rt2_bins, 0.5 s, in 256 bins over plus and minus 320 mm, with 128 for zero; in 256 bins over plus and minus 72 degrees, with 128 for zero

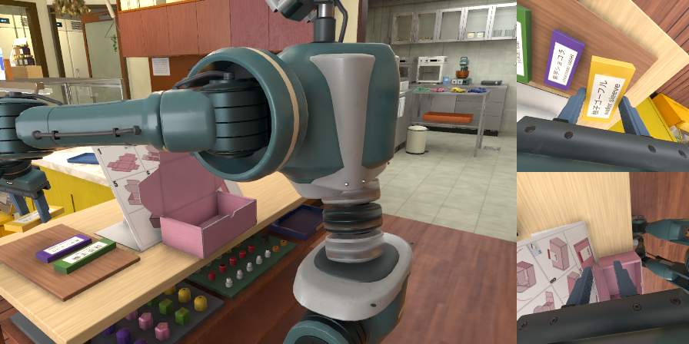R 389 -208 220, -1 7 -100, -100 -4 1, 35. L 641 271 93, 17 -20 -96, 94 32 10, 54. Base. Camera -259 599 430, 56 -78 -29, -81 -58 -2

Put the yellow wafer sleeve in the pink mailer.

0 128 128 128 128 128 128 174 77 124 135 127 131 120 134 128 128 128
